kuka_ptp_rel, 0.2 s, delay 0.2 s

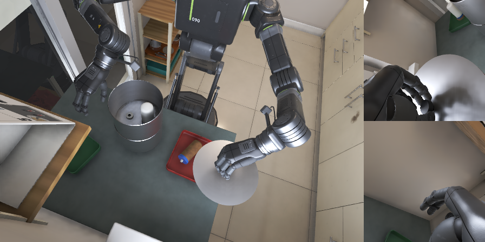R joints 97 42 -87 94 46 -77 71, 619 -227 376, 27 -8 -96, 93 -26 28, 64, tips 15 7 124, 24 86 126, 6 87 126, -10 40 66, -22 39 60. L joints 78 29 -37 52 77 -81 -61, 661 252 363, 30 3 -95, -37 93 -9, 16, tips 14 -31 124, 22 -62 125, 4 -63 125, -12 -59 122, -28 -61 109. Torso joints 386. Base. Camera 925 129 1028, -48 -8 -87, -33 94 9

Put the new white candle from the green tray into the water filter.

R: PTP_REL {A1 -2.98, A2 0.28, A3 0.18, A4 -6.55, A5 1.33, A6 3.86, A7 -3.16}
L: GRIP(1.3)
